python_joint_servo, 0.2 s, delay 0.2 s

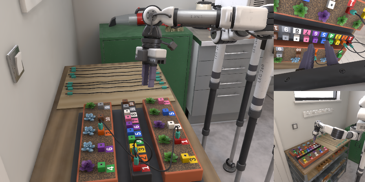R joints -77 110 83 113 86 88 128, 697 180 213, 18 23 -96, -26 95 18, 24. Torso joints 676. Base. Camera 1015 884 609, -32 -81 -48, -93 37 -1
arm.servo_j([-1.345, 1.922, 1.446, 1.979, 1.500, 1.536, 2.239])
arm.gripper.move(0.024)
torso.move(0.676)
base.move(0.000, 0.000, 0.000)

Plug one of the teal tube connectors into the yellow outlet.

arm.servo_j([-1.167, 1.954, 1.452, 1.999, 1.228, 1.718, 2.187])
